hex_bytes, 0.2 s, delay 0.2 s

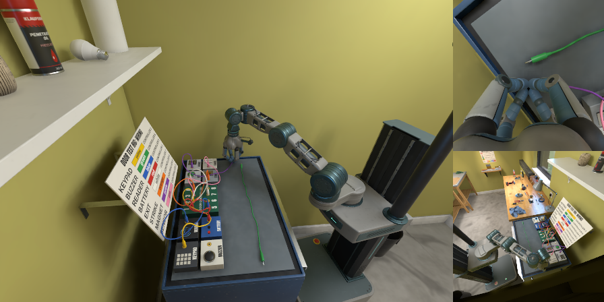R 28 681 937, 0 100 0, -93 0 -36, 7, tips 0 -12 157, 12 0 156, 0 14 156, -13 0 157. Base. Camera 1676, -1 55 83, 100 1 0

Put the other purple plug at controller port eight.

8008017C2800800800FFF80081A7E77D98007E68007D97E681A8007E7800800800
